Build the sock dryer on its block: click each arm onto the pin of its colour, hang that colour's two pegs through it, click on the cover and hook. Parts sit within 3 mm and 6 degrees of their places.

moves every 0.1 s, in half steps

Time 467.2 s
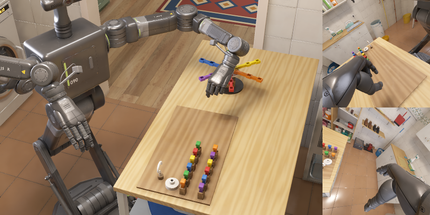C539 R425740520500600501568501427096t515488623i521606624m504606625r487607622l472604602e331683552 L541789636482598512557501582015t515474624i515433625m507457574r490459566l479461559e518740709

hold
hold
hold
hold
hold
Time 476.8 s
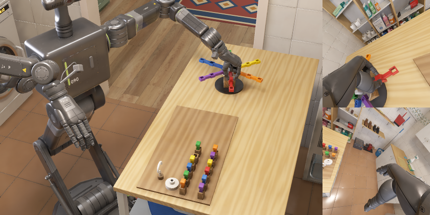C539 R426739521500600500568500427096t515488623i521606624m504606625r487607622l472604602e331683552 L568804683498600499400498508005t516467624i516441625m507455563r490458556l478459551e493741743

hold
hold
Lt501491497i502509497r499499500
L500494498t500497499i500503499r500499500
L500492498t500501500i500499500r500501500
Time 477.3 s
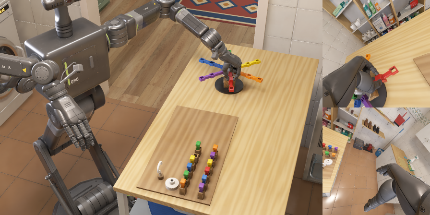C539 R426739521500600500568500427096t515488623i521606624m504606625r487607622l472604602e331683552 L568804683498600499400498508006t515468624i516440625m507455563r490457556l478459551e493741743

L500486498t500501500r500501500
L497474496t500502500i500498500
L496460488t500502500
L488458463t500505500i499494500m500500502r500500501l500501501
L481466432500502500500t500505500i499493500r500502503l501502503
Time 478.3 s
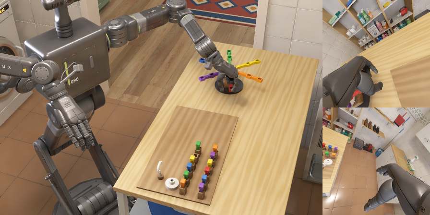C539 R426739521500600500568500427096t515488623i521606624m504606625r487607622l472604602e331683552 L559798650498600500401498513017t515475624i515430625m506456571r490460563l479461557e506741730

Re499502496 L458508355500508500500r500500502l500500502e568490396
L460508357500510498500m500500502r500500502l500500502e561492389
L460508355500510498500r500500502e553498380
L458506355500510500500r500500502e546498373
L458508355500508500500m500501501e537498366
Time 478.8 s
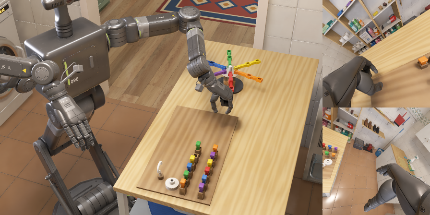C539 R426739521500600500568500427096t515488623i521606624m504606625r487607622l472604602e331683551 L550800616499600500402499521017t515475624i515430625m506456573r490460566l478461559e520739703

L458510357500508500500
L458510357500508498500
L458508357500510498500
L458508357498510498500e493506361
Re500500500 L459506361498508500500
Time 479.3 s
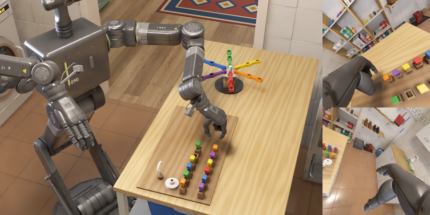C539 R426740520500600500568500427096t515488623i521606624m504606625r487607622l472604602e331684551 L540803582499600500404499528017t515475624i515430625m506457574r490460566l478461559e523741670

L462506370498506500500
L466502382498506498500
L469510398500506498500
L474512417
L481516434
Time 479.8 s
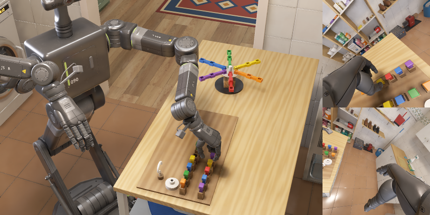C539 R426740520500600500568500427096t515488623i521606624m504606625r487607622l472604602e331683551 L533805556499600501405499532017t515475624i515430625m506457574r490460566l478461559e515743644

L487524460
L493528481498502500500
L499518496
hold
hold
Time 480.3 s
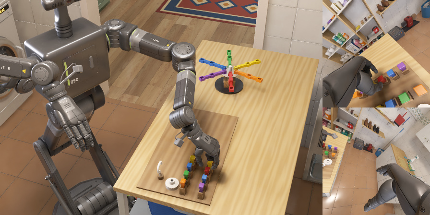C539 R426740520500600500568500427096t515488623i521606624m504606625r487607622l472604602e331683552 L531810552499600500405499532017t515475624i515430625m506457574r490460566l478461559e512746639

hold
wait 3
L501498506
L501498508
hold
hold
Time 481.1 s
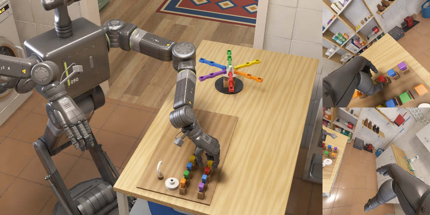C539 R426740520500600500568500427096t515488623i521606624m504606625r487607622l472604602e331683551 L532810553499600500405499532017t515475624i515430625m506457574r490460566l478461559e513746639

hold
L498512502500498500500t500498500i500503500
L498524502t500496500i500505500
L498528502
L500516502t500497500i500505500
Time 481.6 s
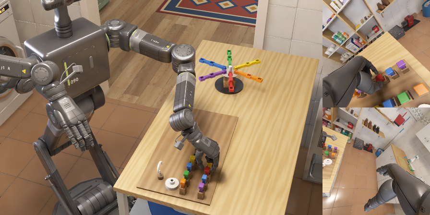C539 R426740520500600500568500427096t515488623i521606624m504606625r487607622l472604602e331683551 L531814553499600500405499532011t515472624i515434625m506457574r490460566l478461559e512748639

Lt500497500i500505500
Lt500497500i500505500
Lt500497500i501505500
L498494502t500497500i501505500
L500480502t500499500i500502499
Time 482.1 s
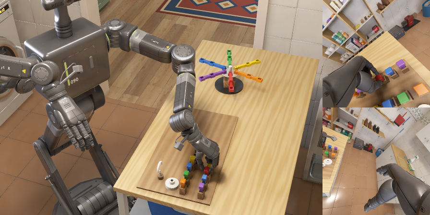C539 R426740520500600500568500427096t515488623i521606624m504606625r487607622l472604602e331683551 L531814553499600500405499532006t515469624i516440626m506457574r490460566l478461559e512749639

L501460504t500495499i500506498m500500499r500500499l501500499
L501434506t501489497i501510496m500500497r500500497l501500497e507462507
L502418514t501487496i502512496
L511412543500498500500t501487496i502512496m500500497r500500497l501500497
L523420579500496502500m500500497r500500497l501500498
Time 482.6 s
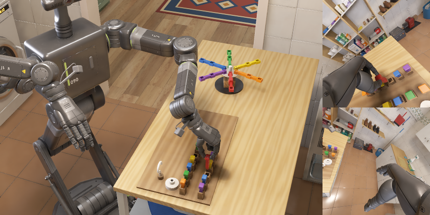C539 R426740520500600500568500427096t515488623i521606624m504606625r487607622l472604602e331683552 L533798557500600500405500531004t515468624i516441625m506456571r490460563l479461556e514741642

L535438614500494500500m500500497r500500497l500500498
L540460633500492500500m500500497r500500497l500500498e541476623
L542476643500492500500e530480631
L542482643500492502500m500500497r500499497l500499498
L540486643500490502500
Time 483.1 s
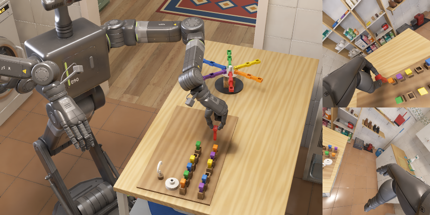C539 R426740521500600500568501427096t515488623i521606624m504606625r487607622l472604602e331684551 L541791584500600499403500526004t515468624i516441625m506456567r491460559l479461553e523735671

L540482641500490500500m500500497
L541484641502490500500m500500497r499499498l500499499
L542486643502490500500e480500627
L541484641502490500500e471498629
L540484641500490500500m500499499r500498499l500499499
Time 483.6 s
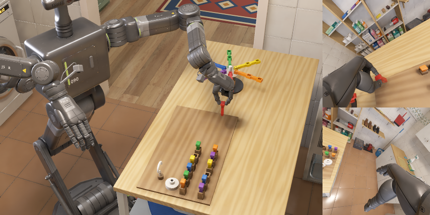C539 R426739521500600500568500427096t515488623i521606624m504606625r487607622l472604602e331683551 L552787618500600499402500518004t515468624i516441625m506456563r490459556l478459552e520736702

L540484641500492500500
L539484639500492500500
L541484635502492500500
L537486626502492500500
L535486614502492500500
